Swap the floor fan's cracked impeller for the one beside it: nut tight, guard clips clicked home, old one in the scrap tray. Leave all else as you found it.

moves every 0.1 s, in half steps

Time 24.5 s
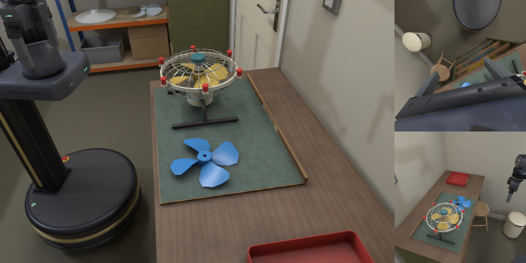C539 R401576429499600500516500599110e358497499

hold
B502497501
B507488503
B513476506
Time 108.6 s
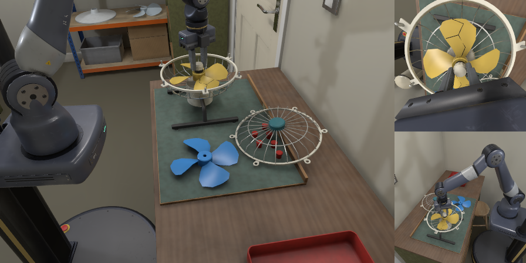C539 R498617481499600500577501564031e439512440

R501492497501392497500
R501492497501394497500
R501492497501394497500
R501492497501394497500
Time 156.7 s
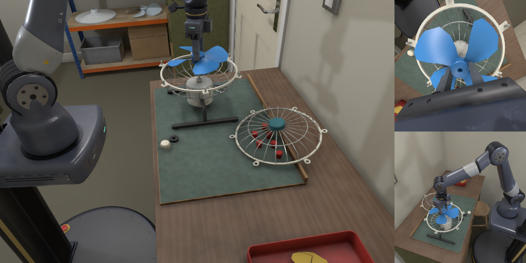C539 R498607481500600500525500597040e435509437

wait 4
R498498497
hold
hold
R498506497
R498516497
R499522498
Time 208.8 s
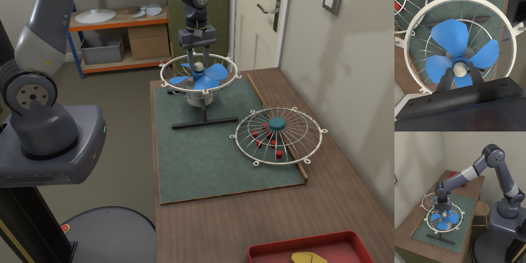C539 R498617481500600500409500458040e439512440

R499500498499392498500
R499498498501392497500
R496498497500392500500
R498498497500394500500
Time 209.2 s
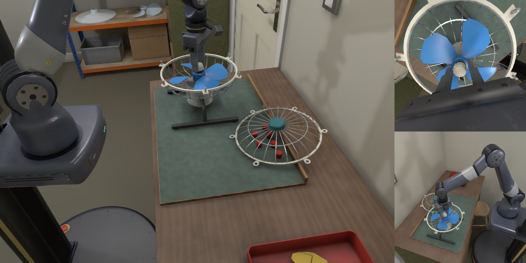C539 R497617481500600500467500405040e439512440

R499498498500394500500
R499498498500400500500
R499498498500418500500
R499498498502444499500
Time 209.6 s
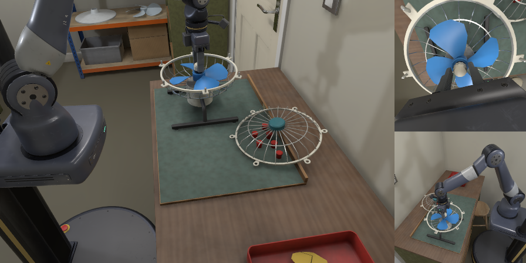C539 R498617481499600500532500405040e439512440

R498498497502472499500
R498498497500492500500
hold
R499500498500500500460
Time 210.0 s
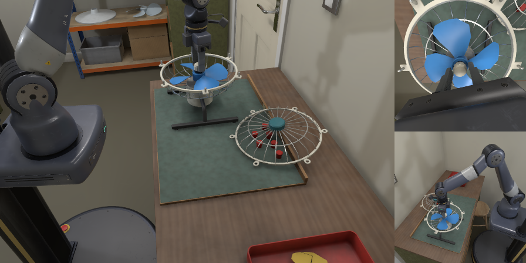C539 R498617481500600500540500408040e439512440

hold
hold
hold
R499498498500504500500
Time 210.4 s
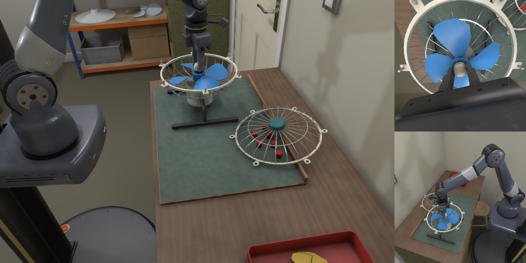C539 R498617481500600500539500408031e439512440

R499500498500516500500
R499502498500536500500
R499502498500566500500
R499502498500594500500
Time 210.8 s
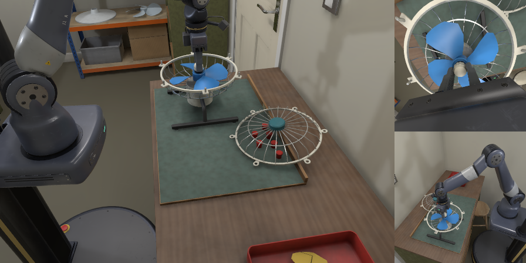C539 R498617481500600500504500400031e439512440

R498502497500606500500
R498502497500610500500
R498502497500610500500
R498502497500610500500
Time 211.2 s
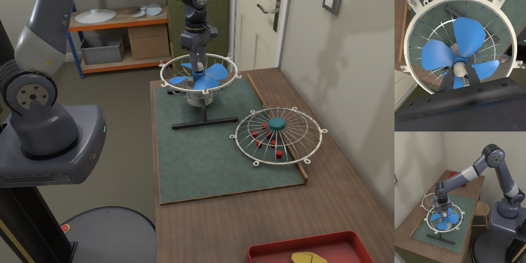C539 R498617481500600500431500428031e439512440

R498502497501610502500
R498502497501610502500
R498502497500608500500
R498502497500608500500
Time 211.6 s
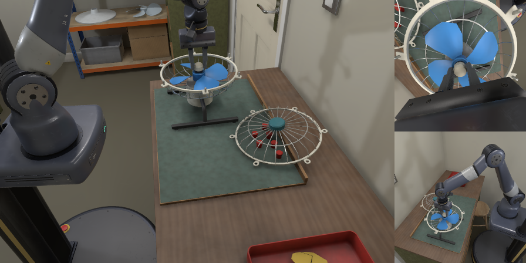C539 R498617481500600500400500500031e439512440

R498502497501608502500
R498502497501608502500
R498502497501610502500
R498502497501610502500
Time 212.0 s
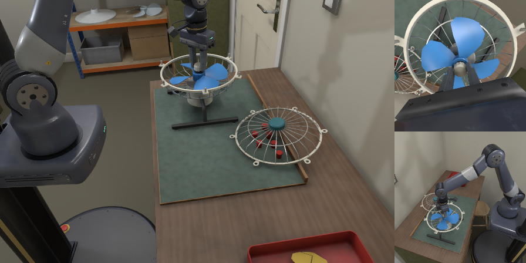C539 R498617481500600500430501572031e439512440

R498502497501608502500
R498500497503610501500
R498500497503610501500
R499500498500610500500
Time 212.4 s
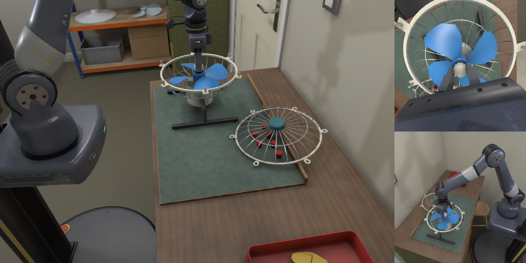C539 R497617481500600500503500600030e439512440

R501500497500612500500
R501500497501610502500
R498500497501610502500
R498500497500608500500
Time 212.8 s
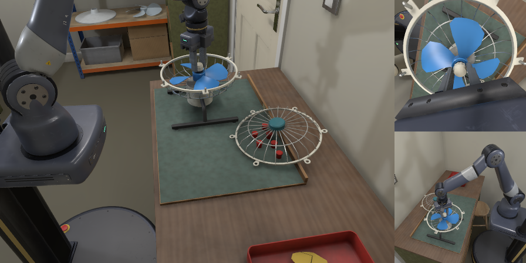C539 R498617481500600500573500568032e439512440

R498500497500586500500
R498500497502558499500
R497500499502532499500
R497500499
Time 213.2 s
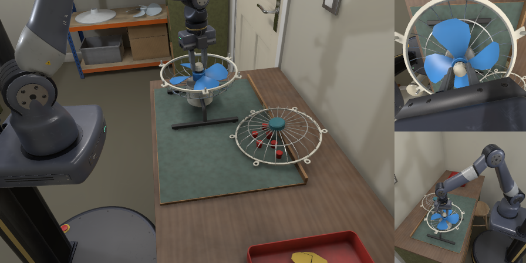C539 R498617481500600500592500538030e439512440

hold
R499500498500504500500
R499500498500504500515
hold
hold
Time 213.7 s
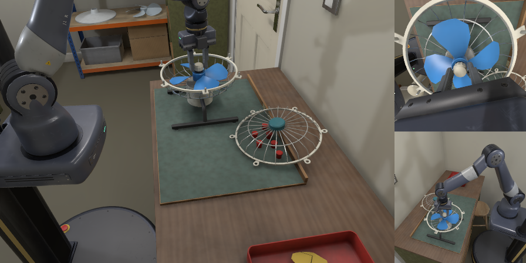C539 R498618481500600500593500537042e439512440

hold
R499494498
R498482497
R498466497500500500518
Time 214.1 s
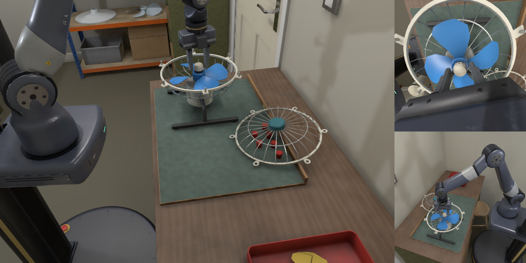C539 R498616481500600500593500537045e438512439

R503450494500496500500
R513444486500492500500
R533462468501482497500
R553486452500472496500
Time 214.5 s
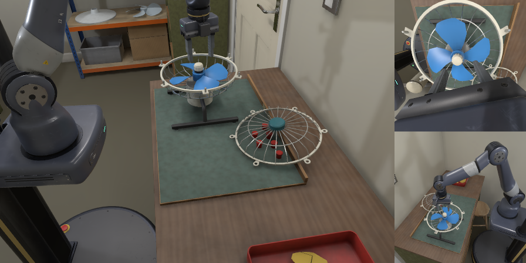C539 R501607478501600500590499543063e437510436

R565500443500466496500
R565504441500464496500
R567504440500462496500
R565504441500464496500
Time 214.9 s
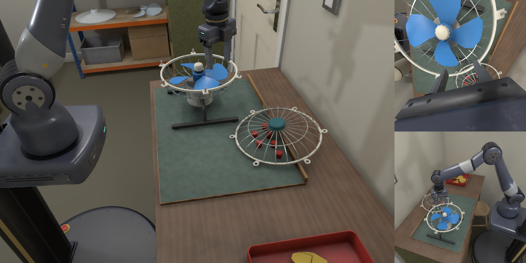C539 R516607466504600501576497565063e444512432

R567506440497464495500
R567510440497462495500
R567522440497462495500
R567534440499464494500
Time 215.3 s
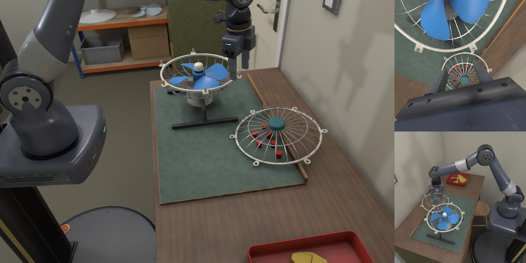C539 R531610453506600501554496584063e453518428

R565546443499464494500
R565556443497464495500
R563560444497466495500
R561558445497468495500
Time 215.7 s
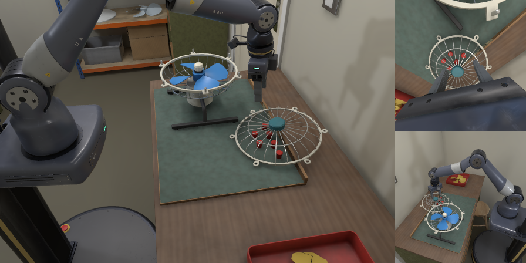C539 R545622441509600502530496595063e464528424

R555552451497470495500
R544542459497474495500
R528528473498484497500
R517516481499490498500
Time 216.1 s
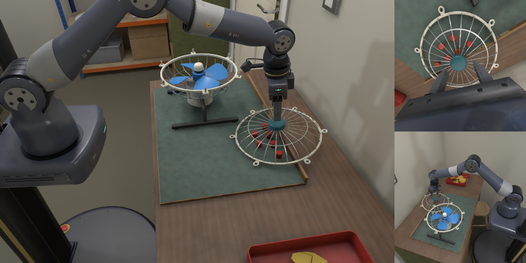C539 R555632432511599502512497599063e471538420

R507506492
R501500497
R497498499499500498500
hold
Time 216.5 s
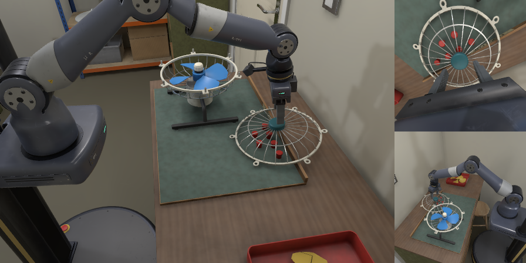C539 R556633431512599502510497599063e472539420

hold
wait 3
R498498501
hold
hold
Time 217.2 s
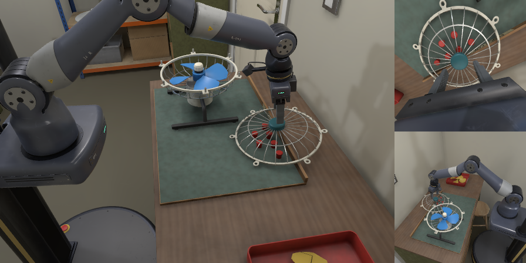C539 R556633432512599502510497599063e472539420

hold
R499508498
R499520498
R499532498
R497536499
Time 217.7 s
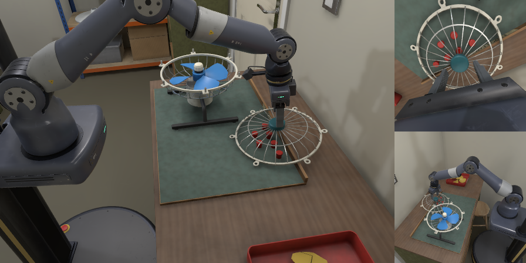C539 R556637432512599502510497599063e473541420

R497530499
R499518498
R499508498
hold
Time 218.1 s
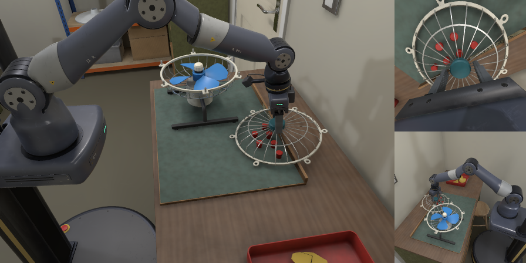C539 R556642432512599502510497599063e475543420

hold
R497498499500500500460
R497498499500500500460
R497498499500500500460
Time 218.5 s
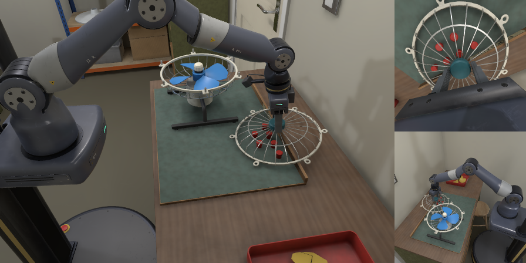C539 R556642432512599501510497599048e475543420

R499498498500500500460
R499498498500500500490
R499498498500500500490
R499498498500500500490
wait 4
R497480499
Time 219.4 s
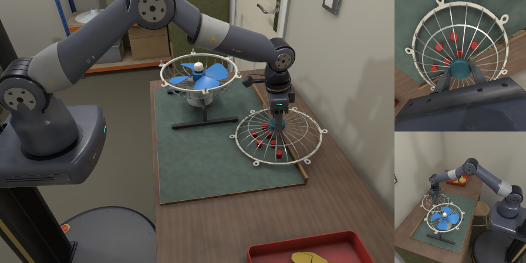C539 R556642432512599501510497599047e475544420

R497460499
R497428499
R497404499
R499388498
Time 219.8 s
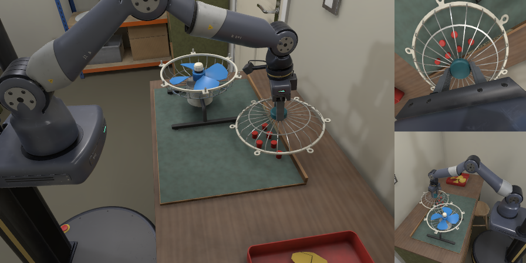C539 R556629432512599501510497599047e471537420

R499386498
R497388499
R494394501
R484416512500502500500
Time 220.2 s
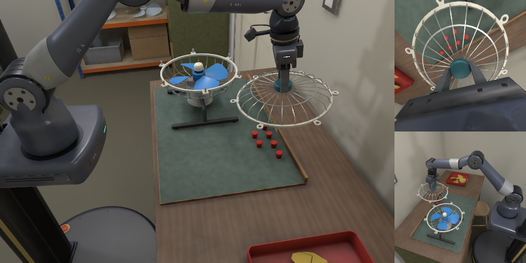C539 R556605432512599501510497599047e466530419

R470438524501504502500
R445468545502508503500
R424488561502510503500
R415496568500510504500
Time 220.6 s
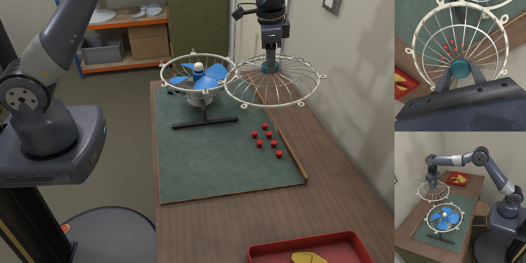C539 R545597441510599502515497599047e458521422

R413496569499510507500
R413496569501512506500
R414496571501512506500
R413496569500510504500
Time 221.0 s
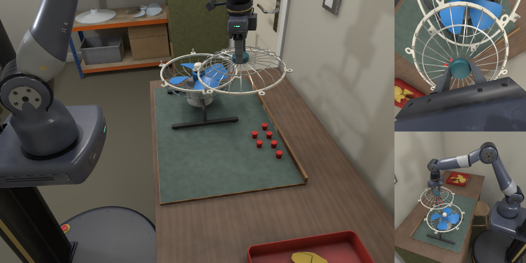C539 R527597456506600501524498597047e446513428

R413496569500510504500
R413494569501512506500
R416496567499512507500
R424496561500510504500
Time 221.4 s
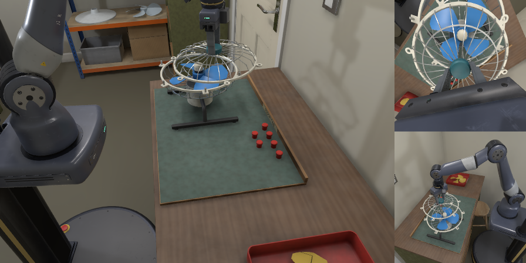C539 R508596472502600500532500595047e437509432

R434496553500508504500
R453496538
R472498520501502502500
R486496508501502502500
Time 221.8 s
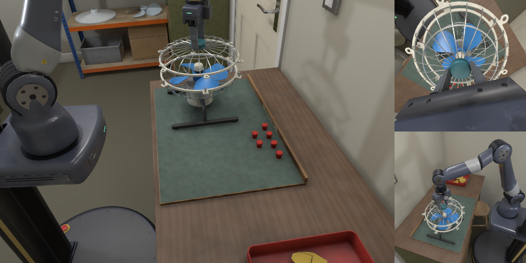C539 R498596480500600500536500593047e432507435

hold
hold
hold
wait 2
R500498496
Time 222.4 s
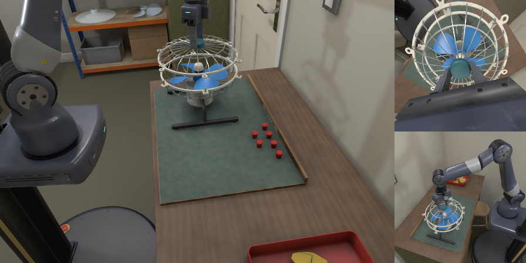C539 R497596481500600500537500593047e432507435

hold
hold
hold
R499510498
R499522498
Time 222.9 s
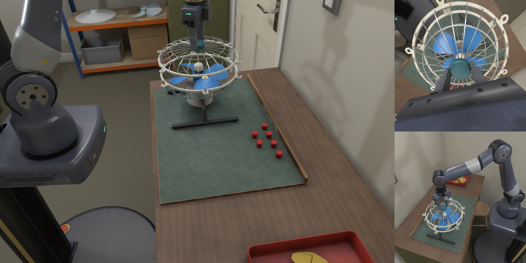C539 R498598481500600500537500593047e433507435

R499530498
R496530497
R498524497501500497500
R499520498
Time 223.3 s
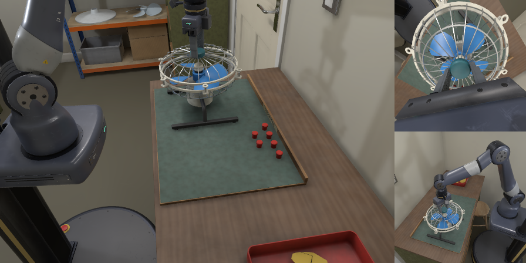C539 R498604481501600500537500593047e434508436

R499516498500500500500
R499516498
R498516497
R496512497
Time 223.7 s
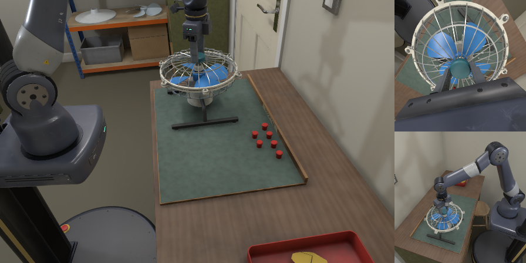C539 R498608481500600500537500593047e436509437

R496506497
hold
hold
R498500497502498499515
hold
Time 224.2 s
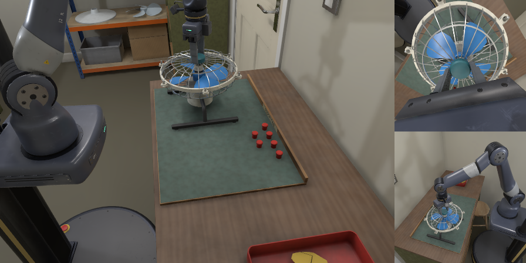C539 R498609481500600499537501593048e436510438

hold
R499498498500500500500
hold
hold
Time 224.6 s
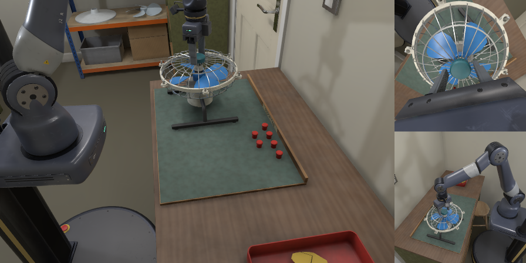C539 R497609481500600499537500593062e436510438

R499490498
R499476498
R502462495500500500469
R505452488
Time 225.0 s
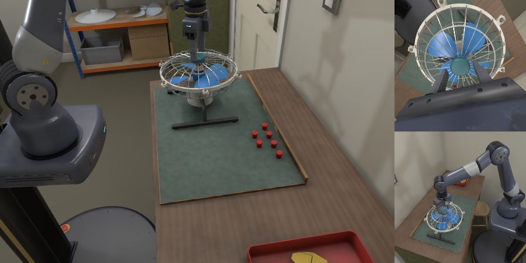C539 R498605481500600499537500593057e434509437

R519462476
R537486456
R554510437
R562520431
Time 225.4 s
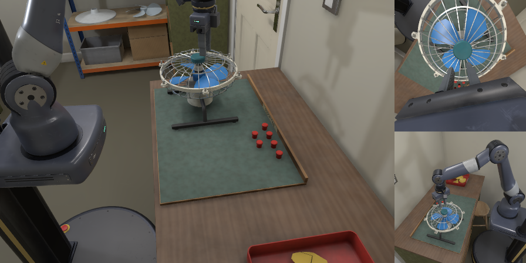C539 R505601472500600499537500593031e437509433

R565526427
R565526424
R562530426
R560538432
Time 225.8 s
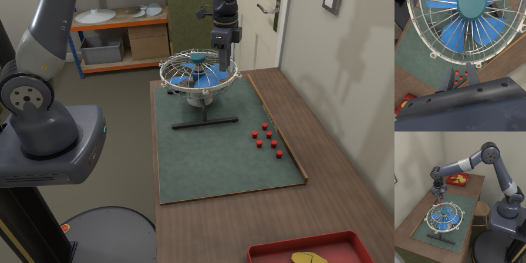C539 R520607457500600500537500593031e447514429

R556552436
R548564443
R544572448
R542576452
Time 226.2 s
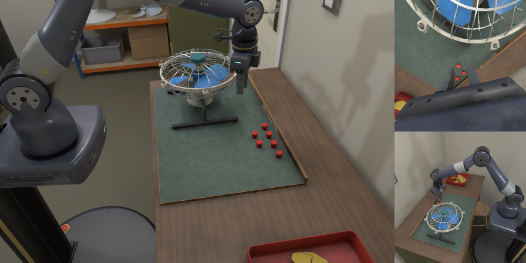C539 R531621445500600500537500593031e458522425

R541578454
R539578455
R531576465
R518570479
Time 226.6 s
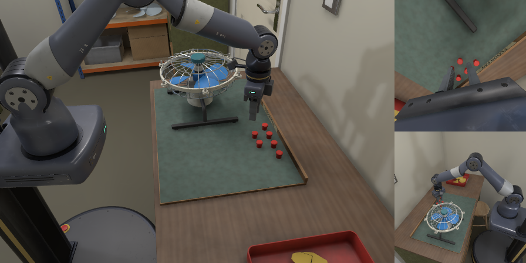C539 R539638436500600500537501593031e468534423

R508556489
R500536496
R497518499
R498506501
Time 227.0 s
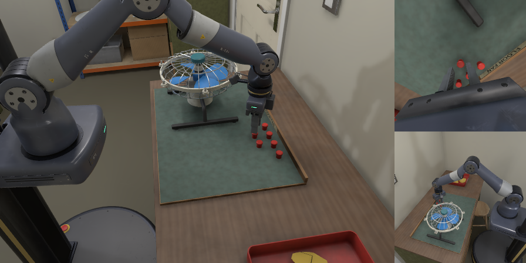C539 R540647434500600500537500593031e472539422

hold
hold
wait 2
R499506498
R499516498
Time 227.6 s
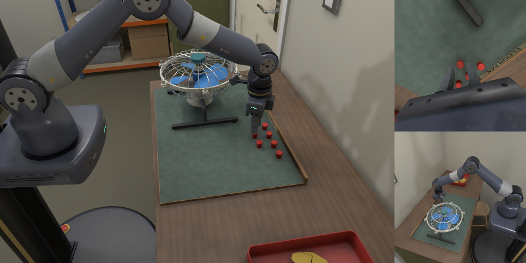C539 R541648435500600499537500593031e472540423

R499526498
R497530499502502499500
R497526499
R499516498500500500500
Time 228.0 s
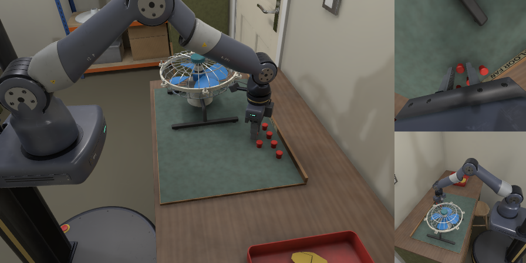C539 R540654434500600500538500593031e474543423

R499506498
hold
R497498499500500500469
hold
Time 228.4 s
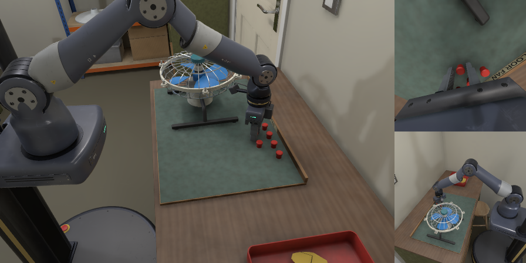C539 R540655434500600500537500593027e474544423

hold
hold
hold
hold
R499482498
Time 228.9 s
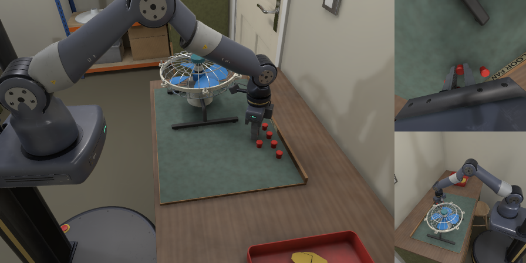C539 R540655434500600500537500593018e474544423

R499462498
R497434499
R492414502
R478406514
